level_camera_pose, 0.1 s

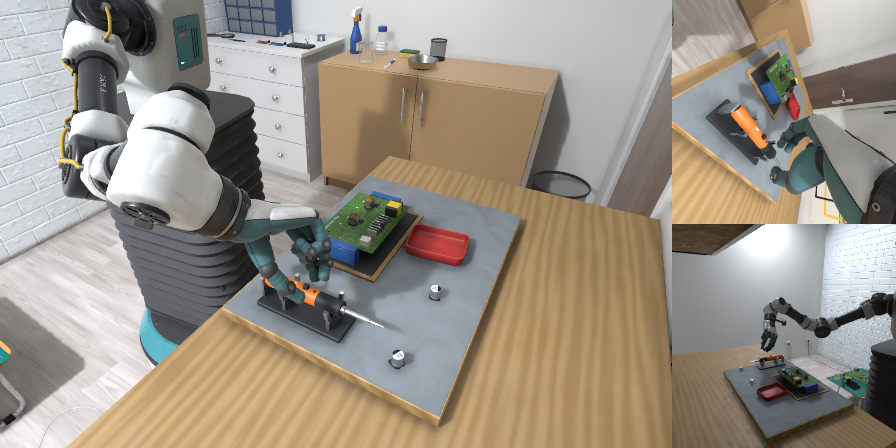R -41 361 383, 44 86 -26, 51 0 86, 29, tips 15 26 124, 23 69 125, 6 70 124, -10 41 66, -21 39 59. Base. Camera 475, -1 58 82, 100 1 0
R490590346544586474551500586029t500500500i500500500m500500500r500500500l500500500 B500500500

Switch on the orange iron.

R490590346544586474551500586036t500495501i500503501m500503501r500500501l500500501
